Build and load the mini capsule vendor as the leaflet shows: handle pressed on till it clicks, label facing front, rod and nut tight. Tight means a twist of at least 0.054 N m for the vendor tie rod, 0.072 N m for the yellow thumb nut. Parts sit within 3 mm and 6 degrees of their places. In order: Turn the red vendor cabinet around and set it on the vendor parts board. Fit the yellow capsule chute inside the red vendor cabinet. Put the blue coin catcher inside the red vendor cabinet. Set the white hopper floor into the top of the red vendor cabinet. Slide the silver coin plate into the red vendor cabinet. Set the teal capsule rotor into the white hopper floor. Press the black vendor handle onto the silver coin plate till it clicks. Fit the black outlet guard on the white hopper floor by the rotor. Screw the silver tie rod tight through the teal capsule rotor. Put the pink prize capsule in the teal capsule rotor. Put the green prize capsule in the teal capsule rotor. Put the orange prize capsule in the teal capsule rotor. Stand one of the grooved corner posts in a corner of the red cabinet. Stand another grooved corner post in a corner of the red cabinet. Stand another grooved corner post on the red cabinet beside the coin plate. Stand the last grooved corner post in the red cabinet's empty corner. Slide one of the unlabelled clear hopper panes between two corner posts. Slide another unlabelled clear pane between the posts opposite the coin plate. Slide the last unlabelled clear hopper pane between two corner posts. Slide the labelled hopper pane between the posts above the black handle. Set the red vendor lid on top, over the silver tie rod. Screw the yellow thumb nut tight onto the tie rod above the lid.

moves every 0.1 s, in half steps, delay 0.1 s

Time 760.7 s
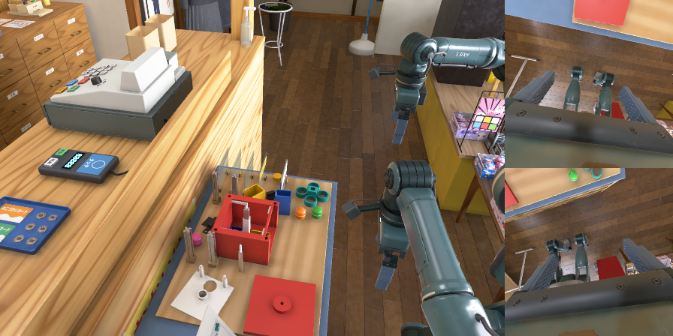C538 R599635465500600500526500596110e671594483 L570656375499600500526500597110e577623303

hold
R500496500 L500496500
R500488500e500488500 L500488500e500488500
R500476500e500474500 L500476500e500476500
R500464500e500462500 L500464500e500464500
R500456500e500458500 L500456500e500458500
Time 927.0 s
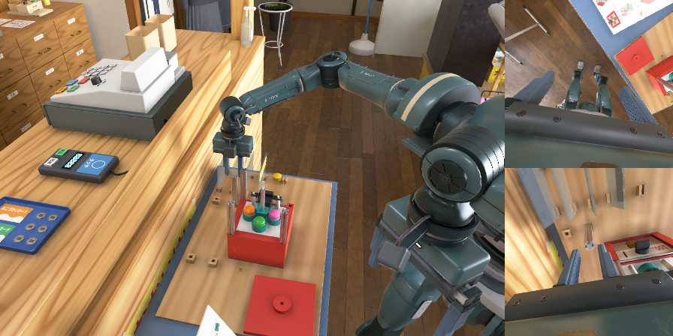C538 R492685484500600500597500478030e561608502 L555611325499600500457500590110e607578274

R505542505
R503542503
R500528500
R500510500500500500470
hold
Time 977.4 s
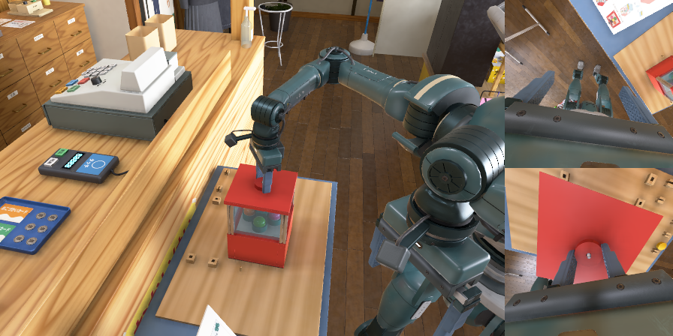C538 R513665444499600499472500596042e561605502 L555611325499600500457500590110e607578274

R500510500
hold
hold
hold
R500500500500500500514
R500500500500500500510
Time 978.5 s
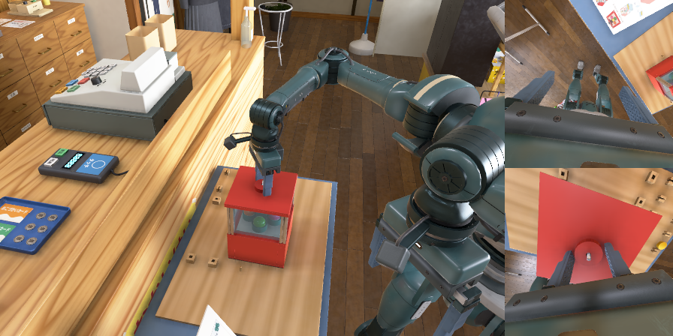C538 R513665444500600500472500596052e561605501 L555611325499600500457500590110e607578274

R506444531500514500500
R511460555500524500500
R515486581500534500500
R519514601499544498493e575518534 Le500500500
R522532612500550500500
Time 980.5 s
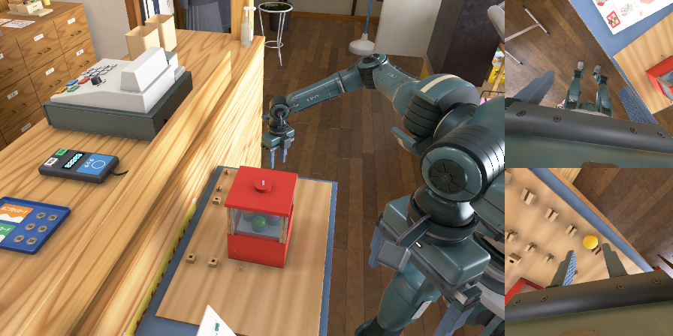C538 R529703519501600499576500566045e593614513 L555611325499600500457500591110e607578274

R500518500
hold
hold
R503500497500516500500
R507504494500528500500
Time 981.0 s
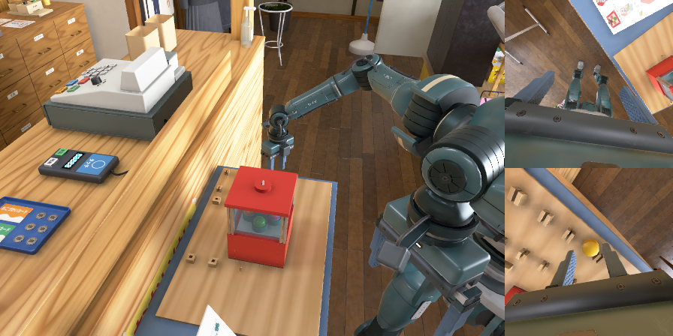C538 R529710519500600500575500566045e591614512 L555611325499600500457500590110e607578274

R507514496500528500500
R505526497500520500500e477490498
R501536498e464484495
R501538498e459484492
R500522500e474492495
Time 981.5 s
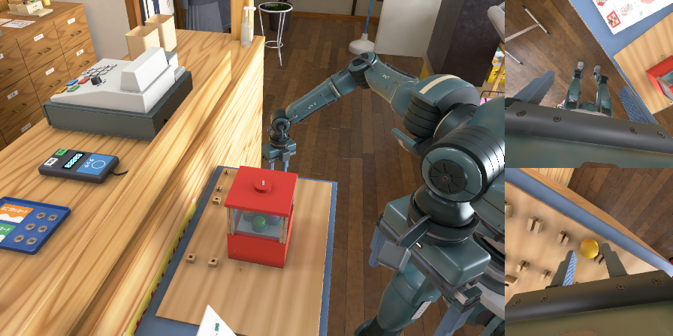C538 R530714518500600500586500550045e587612512 L556611325499600500457500590110e607578274

R500508500500500500460
R502500499500500500460
R500500500500500500460
hold
R500496500
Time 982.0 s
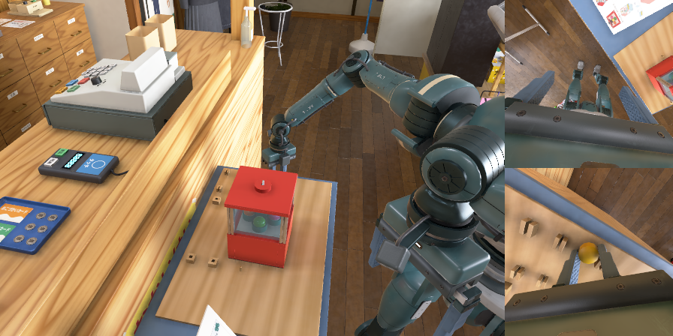C538 R530718518500600500587500550032e583611511 L555611325499600500457500591110e607578274

R500476500e514490505
R502450499e523478508
R502418499e542474511
R500396500
R501378502
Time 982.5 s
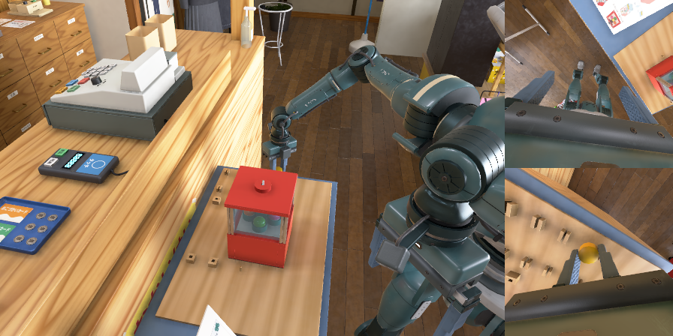C538 R530708518500600500587500550031e589607512 L555611325499600500457500590110e607578274

R501376498500498500500
R497380482500488500500e542486501
R492390461499478498500e523494500
R486410433499464498500e502496499
R480428410500450500500e481498499
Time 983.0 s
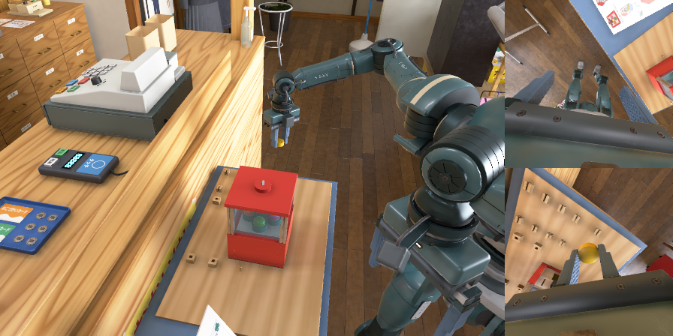C538 R529677514500600500582500557031e601603514 L556611325499600500457500590110e607578274

R475446393500440500500e468498498
R475458384499436498500e454504498
R474464381499434498500
R473464383500436500500
R474464381500436500500
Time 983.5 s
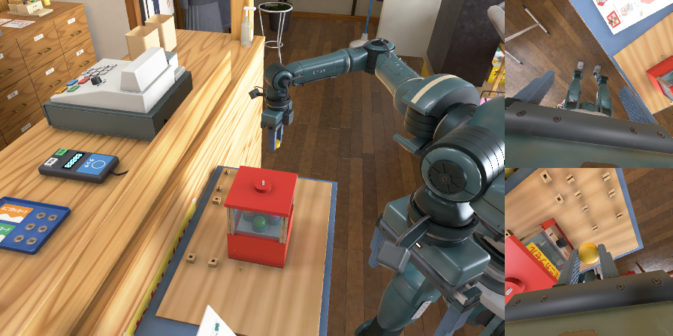C538 R522662486501600500542500591031e592603513 L555611325499600500457500590110e607578274

R474462381500434500500
R473464383500436500500
R474466389500440500500
R479470406500448500500
R485478427500460500500
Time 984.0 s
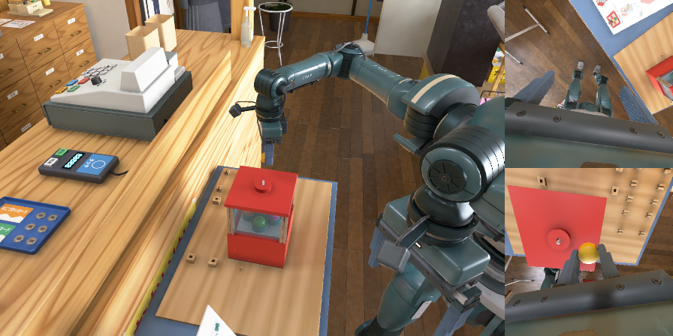C538 R515653455501600500484500599031e569604506 L555611325499600500457500590110e607578274

R490494455498474499500
R494508477498488501500
R498508492500496500500
hold
R500500500500500500500
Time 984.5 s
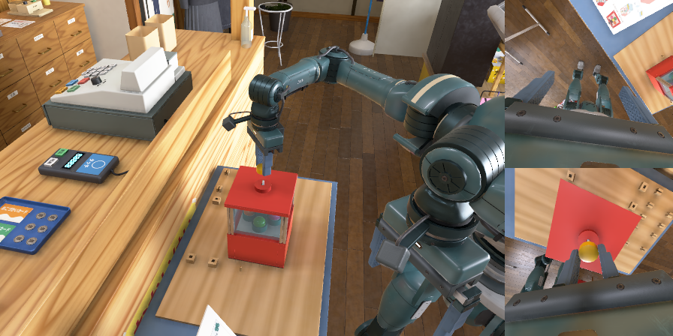C538 R513651444501600500463500593031e560604501 L555611325499600500457500591110e607578274

hold
hold
R501520502
R502536499
R502536499
R502528499
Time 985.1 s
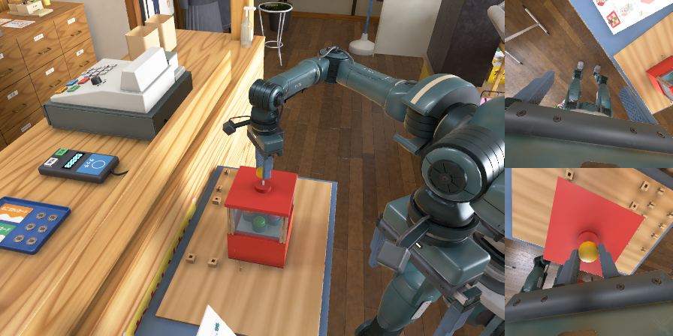C538 R513654444501600500463500593031e560605501 L555611325499600500457500590110e607578274

R500520500
R500518500
R500520500
hold
hold
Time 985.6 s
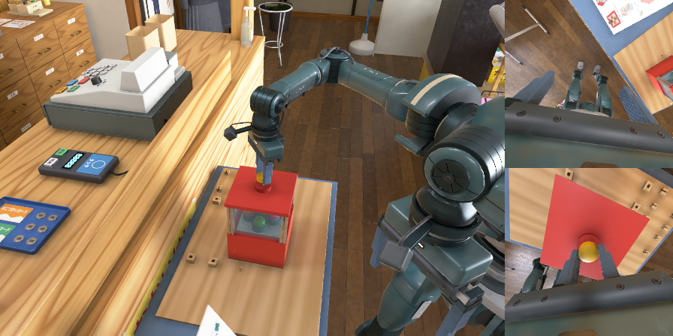C538 R513658444500600500463500593031e560605501 L556611325499600500457500591110e607578274

hold
R498502499500522500500
R498502499500548500500
R498502499500574500500
R497502497500594500500
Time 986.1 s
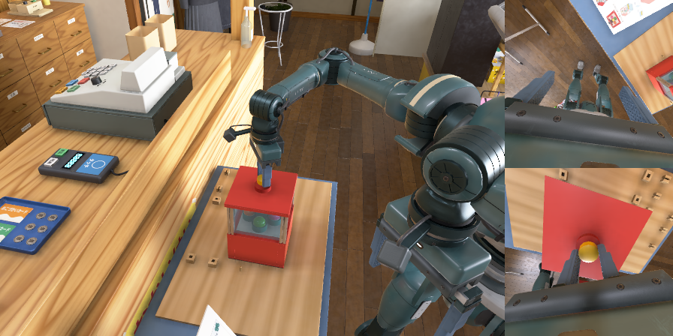C538 R513660444501600500479500598031e560605501 L556611325499600500457500590110e607578274

R497502497500606500500
R497502497500608500500
R497502497501608502500
R498504499501606502500
R496504499500608500500
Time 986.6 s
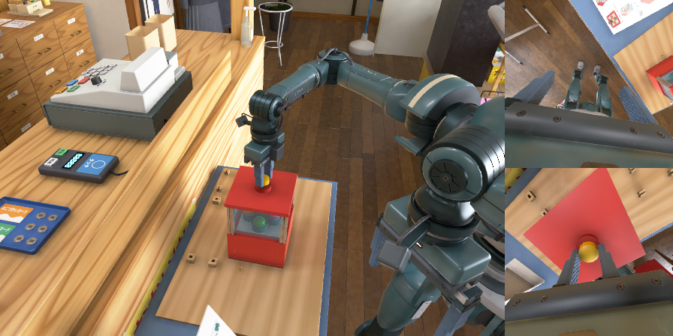C538 R513660443501600500565499576031e560606501 L556611325499600500457500591110e607578274

R496504499500610500500
R496504499500608500500
R496504499500606500500
R496504499500608500500
R496504499500608500500
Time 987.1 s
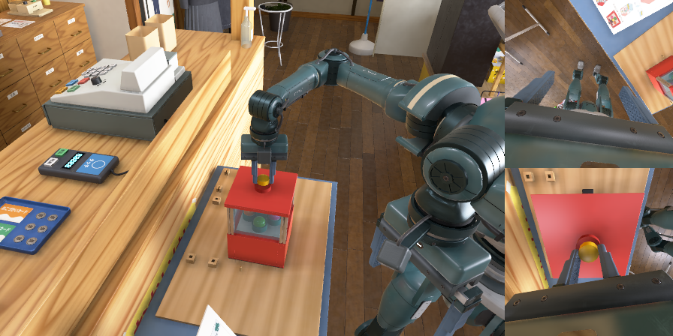C538 R513660443501600500599499489031e560606501 L556611325499600500457500591110e607578274

R496504501500610500500
R496504501500608500500
R496504501500608500500e500494500 Le502500499
R496504501500608500500
R498504501500608500500
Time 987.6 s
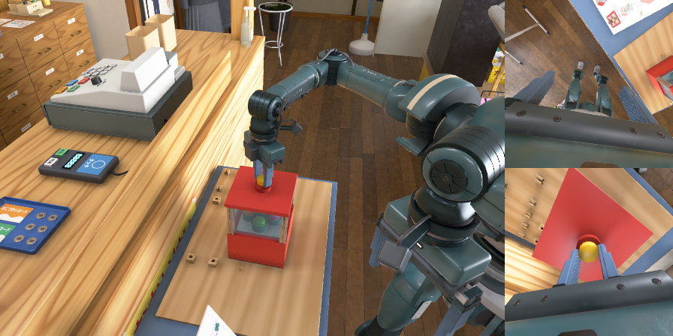C538 R513661443501600500546499411031e560606501 L556611325499600500457500591110e607578274

R498504501500610500500
R498504501500608500500
R498504501500608500500
R498504501500608500500
R498504501500608500500
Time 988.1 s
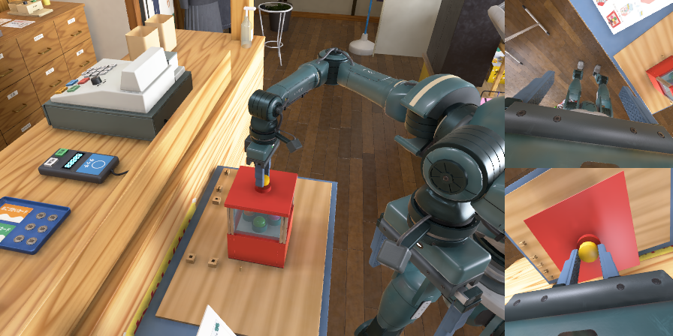C538 R513661444501600500453500412031e560606501 L556611325499600500457500590110e607578274

R500504500500608500500
R500504500500610500500
R500504500500606500500
R500504500500604500500
R499504498500586500500
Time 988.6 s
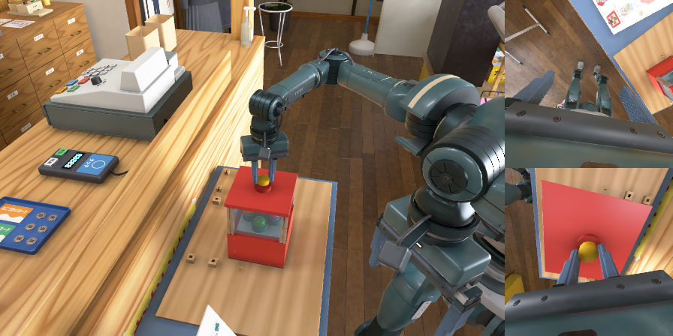C538 R513661444501600500400501490031e561606501 L556611325499600500457500590110e607578274

R499504498500564500500
R498504499500534500500
R498504499500512500514
R498504499500504500508
hold
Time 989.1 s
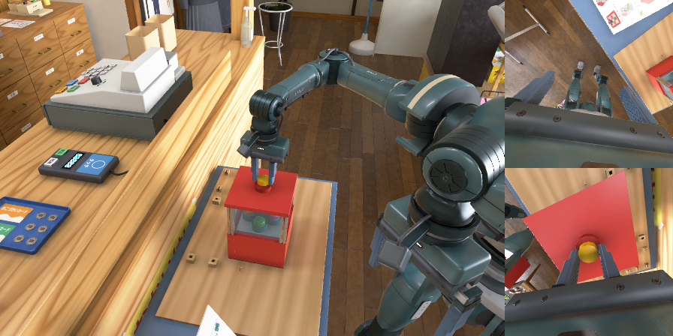C538 R513661444501600500407501537037e560606501 L556611325499600500457500590110e607578274

R500498500500500500500
R500498500500496500500
R500498500500478500500
R500498500500454500500
R500498500500424500500
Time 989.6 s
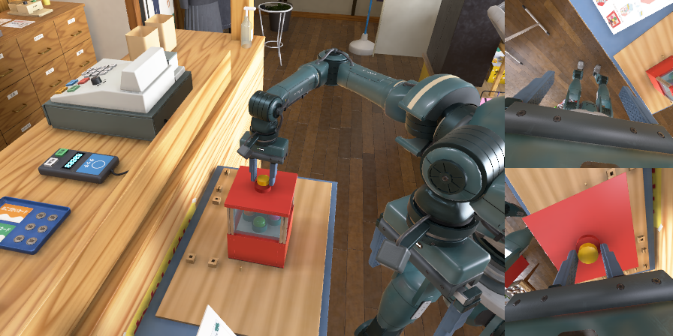C538 R513661444501600500405501532039e560606501 L555611325499600500457500590110e607578274

R498500501500402500500
R498500501500394500500
R498500501500390500500
R498500501500390500500
R499500498500390500500e500492500 Le500502500
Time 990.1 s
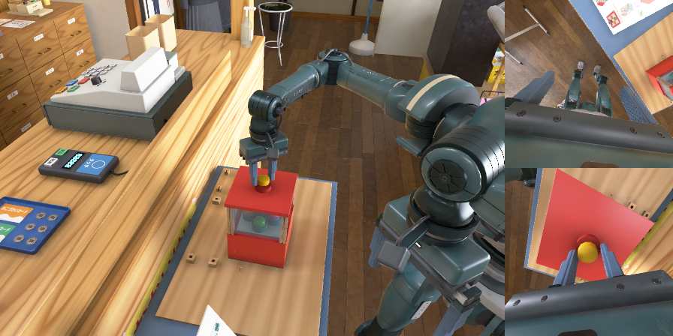C538 R512661444501600500414501449039e560606501 L555611325499600500457500591110e607578274

R499500498500390500500
R498498499498390501500
R500502500500392500500
R499500498500390500500
R501500498500388500500
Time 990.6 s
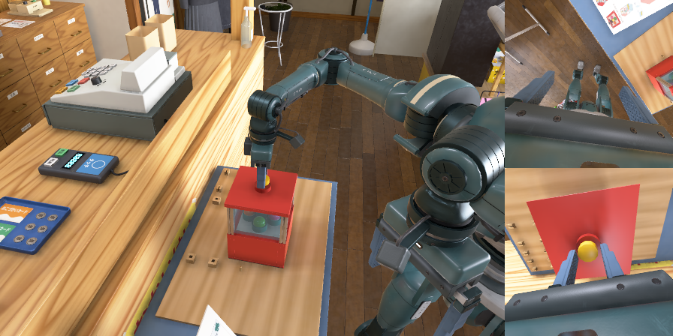C538 R512661444501600500496500400039e560605501 L555611325499600500457500590110e607578274

R499500498500392500500
R500500500500392500500
R502500499500392500500
R502500499500390500500
R502500499500390500500
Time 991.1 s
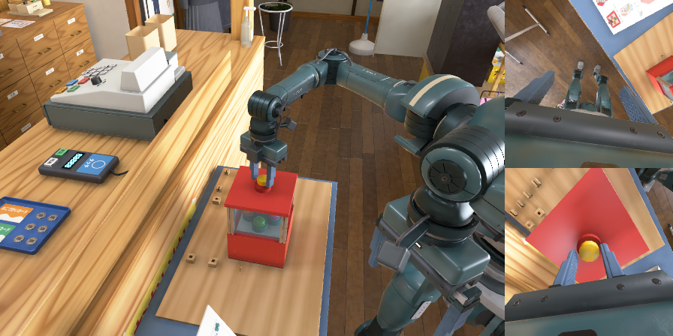C538 R512661443501600500583499444039e560606501 L555611325499600500457500590110e607578274

R502500499500390500500
R502500499500390500500
R502500499500390500500
R502500499499390498500
R501500502499390498500
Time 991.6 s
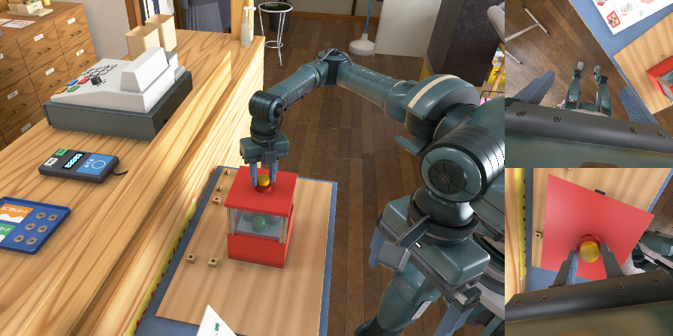C538 R513661443501600500592499540039e560606501 L555611325499600500457500591110e607578274

R501500502500390500500
R501502502500390500500
R502500501500398500500
R500500500500434500500
R500500500
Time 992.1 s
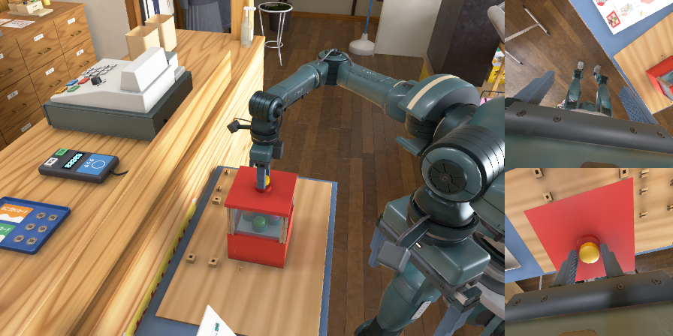C538 R513661443501600500517500599039e560606501 L555611325499600500457500590110e607578274

R500500500500496500500
hold
R500500500
R500500500500498500500
R500500500500478500500
R500500500500462500500
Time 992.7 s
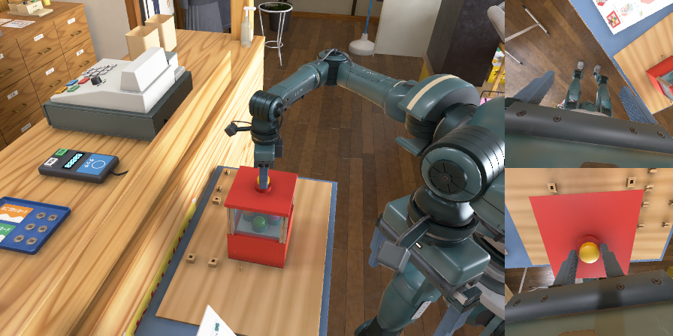C538 R513661443501600500505500600039e560606501 L555611325499600500457500590110e607578274

R500500500500470500500
R500500500500488500500
hold
hold
R500500500500500500461
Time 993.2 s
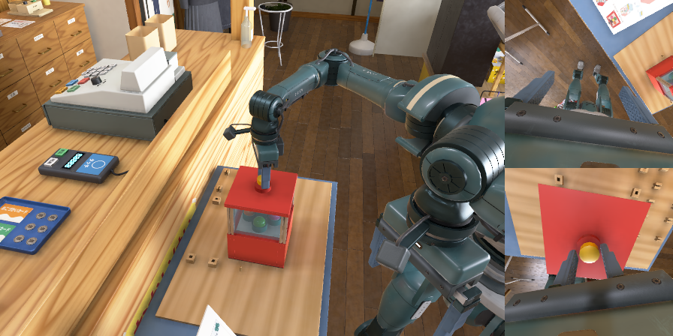C538 R513661443501600500486500599039e560606501 L555611325499600500457500590110e607578274

hold
hold
hold
R499500498500504500500
R499500498500522500500
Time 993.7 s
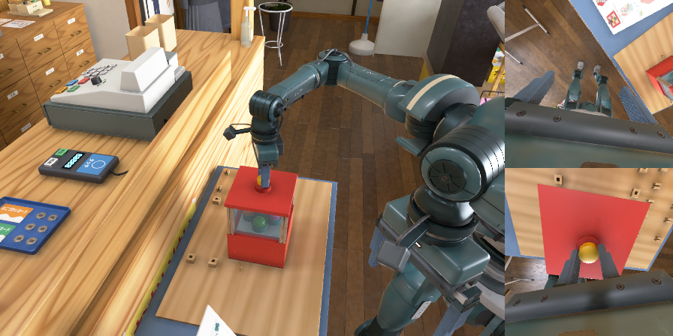C538 R513661444501600500486500599031e560606501 L555611325499600500457500591110e607578274

R499500498500546500500
R499500498500576500500
R499500498500598500500
R499500496500610500500
R499500496500610500500
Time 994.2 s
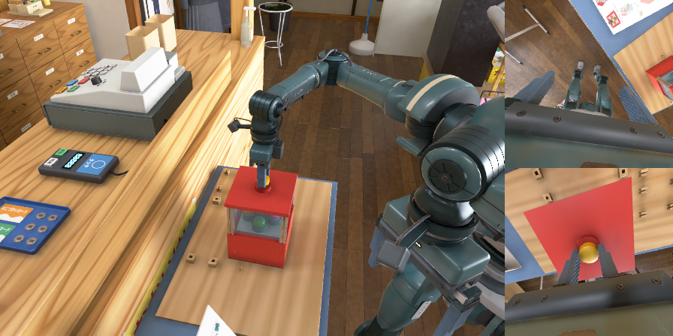C538 R513661444501600500527500596031e560606501 L555611325499600500457500591110e607578274

R499500496500608500500
R497500497500610500500
R497500497500610500500
R497500497500610500500
R497500497500610500500
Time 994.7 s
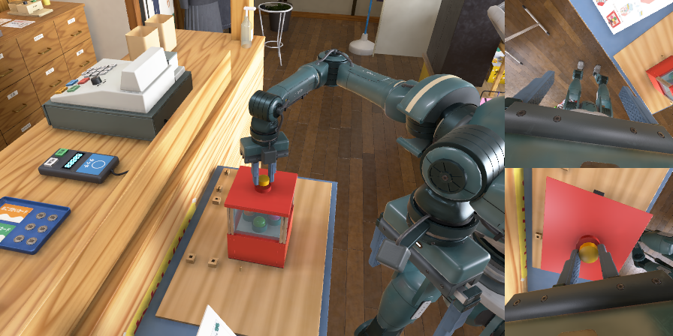C538 R513661444501600500598499519031e560607501 L556611325499600500457500591110e607578274

R495500497500610500500
R495500497500610500500
R495500497500610500500
R496502499500608500500
R496502499498608501500
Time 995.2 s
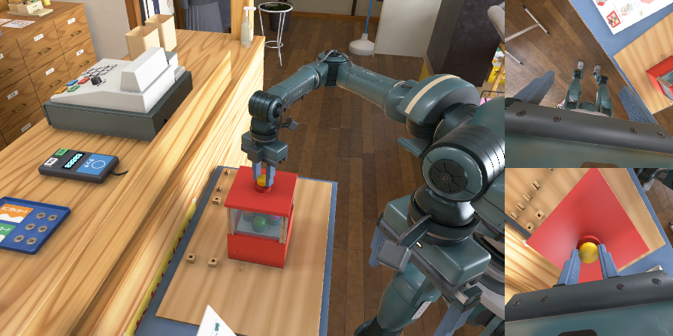C538 R513661444501600500568499427031e560607501 L556611325499600500457500591110e607578274

R496502499498612501500
R496502499500612500500
R496502501501612502500
R496502501501610502500
R496502501500608500500
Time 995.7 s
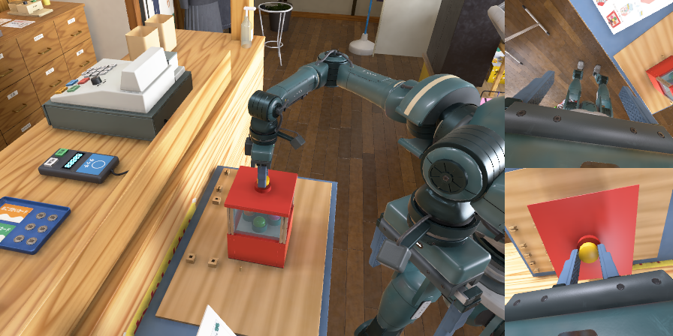C538 R513661444501600500474500403031e560607501 L556611325499600500457500590110e607578274

R496502501500610500500
R498502501500610500500e501494502
R498502501501612502500
R499502502500610500500
R499502502500606500500
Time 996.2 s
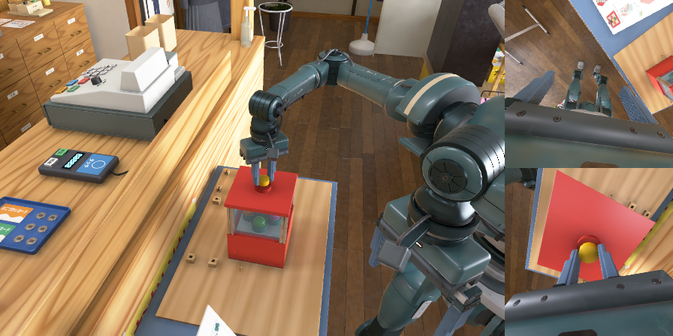C538 R513661444501600500405501469031e560606501 L555611325499600500457500590110e607578274

R500502500500588500500
R500502500502564499500
R498502501502534499500
R498502501500512500514
R498502501500502500509
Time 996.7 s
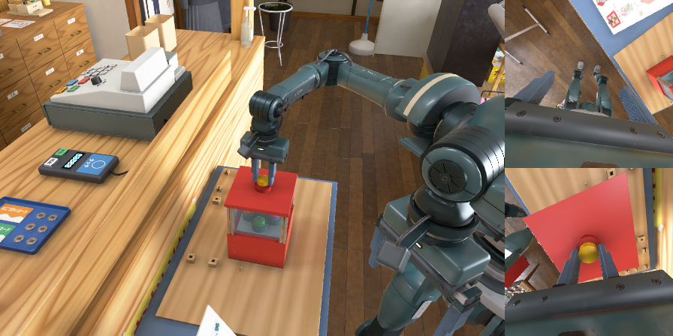C538 R513661444501600500407501537031e560607501 L555611325499600500457500590110e607578274

hold
hold
R502498499500496500500
R500498500500478500500
R501500502500454500500
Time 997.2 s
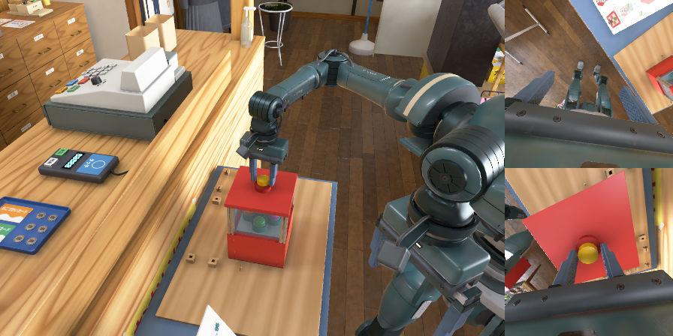C538 R513661444501600500407501538040e560607501 L555611325499600500457500590110e607578274

R498500501500424500500
R498500501500402500500
R498500501500392500500
R500500500500392500500
R499500498500390500500
